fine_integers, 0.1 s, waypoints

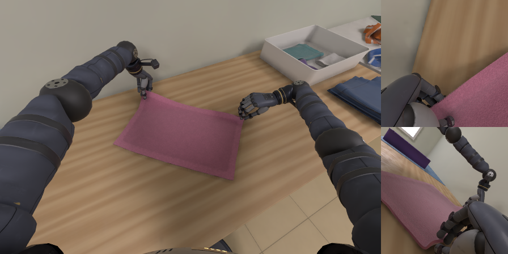R 587 -228 838, -7 53 -85, -11 84 53, 6, tips 15 37 123, 21 60 125, 4 57 124, -13 58 122, -28 60 109. L 711 207 842, -37 12 -92, -88 27 39, 5, tips 15 -38 123, 21 -59 126, 4 -58 125, -12 -57 121, -28 -61 109. Base. Head 0 53. Camera 124 1 1376, 61 0 -80, 0 -100 0
58655,-22805,83796,2000,-29741,-8568,618,1480,3724,12350,2081,5962,12530,430,5722,12413,-1256,5838,12191,-2781,6000,10903,71109,20650,84219,17072,-23115,-4752,521,1531,-3831,12340,2063,-5893,12556,390,-5811,12466,-1249,-5717,12128,-2779,-6054,10943,0,0,0,-11,9200

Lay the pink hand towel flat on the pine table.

58708,-23222,83965,1651,-29942,-8477,2392,1480,2624,12450,2081,6762,12530,430,7022,12614,-1256,6638,12191,-2781,6800,10903,71482,20615,84275,17207,-23326,-4276,2321,1531,-2531,12440,2163,-6693,12456,390,-6711,12466,-1249,-6617,12128,-2780,-6754,10943,4,0,-6,-11,9221
